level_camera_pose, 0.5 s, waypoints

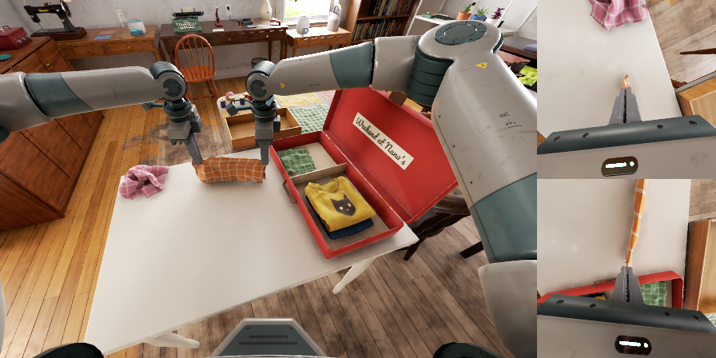R -12 460 496, 0 100 3, 0 -3 100, 2. L -236 460 495, 0 100 3, 0 -3 100, 2. Base. Head 0 48. Camera 586, 0 75 67, 100 0 0
R497615374500600503500497600002 L441615374500600503500497600002 B500500500 E500500

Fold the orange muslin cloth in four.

R497627361500599514500486599004 L441628361500599514500486599003
